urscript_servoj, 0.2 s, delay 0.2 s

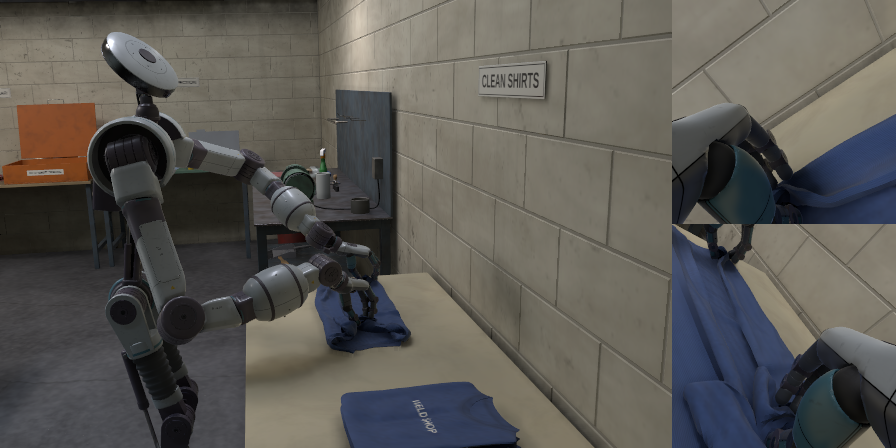R joints 20 28 -21 102 38 -53 -18, 663 -159 39, 24 4 -97, 75 62 21, 30, tips 21 33 153, 30 83 155, 6 83 154. L joints 77 49 -108 93 1 -43 101, 758 263 35, 32 1 -95, -95 -1 -32, 31, tips 21 -32 153, 30 -83 154, 6 -84 154. Torso joints 568. Base. Camera 344 -2078 774, 12 97 -22, 99 -13 -3
servoj([0.3414, 0.4805, -0.3679, 1.7783, 0.6587, -0.9335, -0.3195]) # right
rq_move(190) # right
set_thumb([0.021, 0.033, 0.153]) # right
set_index([0.030, 0.083, 0.155]) # right
set_middle([0.006, 0.083, 0.154]) # right
servoj([1.3366, 0.8519, -1.8811, 1.6224, 0.0190, -0.7553, 1.7591]) # left
rq_move(189) # left
set_thumb([0.021, -0.032, 0.153]) # left
set_index([0.030, -0.083, 0.154]) # left
set_middle([0.006, -0.084, 0.154]) # left
set_torso([0.568])
set_base([0.000, 0.000, 0.0000])

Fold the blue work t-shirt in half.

servoj([0.3400, 0.4803, -0.3684, 1.7768, 0.6589, -0.9331, -0.3198]) # right
rq_move(189) # right
set_middle([0.006, 0.084, 0.154]) # right
servoj([1.2787, 0.8615, -1.8007, 1.6208, 0.0258, -0.7550, 1.7007]) # left
rq_move(190) # left
set_index([0.030, -0.084, 0.154]) # left
set_base([0.000, 0.000, 0.0001])
